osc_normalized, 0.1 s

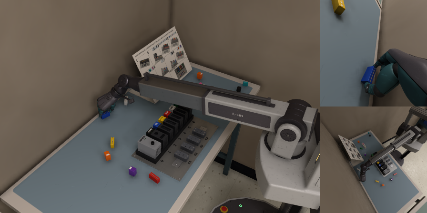R 912 -169 27, 28 -21 -94, 62 79 0, 23, tips 15 17 122, 15 78 123, 6 33 81, -8 30 72, -17 31 63. Base. Camera 340 967 1142, 18 -74 -65, -97 -25 1

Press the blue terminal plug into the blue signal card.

[-0.001, 0.001, 0.032, 0.000, 0.000, 0.000, 0.83, 0.000, 0.000, 0.000, 0.000, 0.000, 0.000, 0.006, -0.004, -0.008, 0.000, -0.002, -0.007, 0.002, 0.001, -0.010, 0.000, 0.000, 0.000]
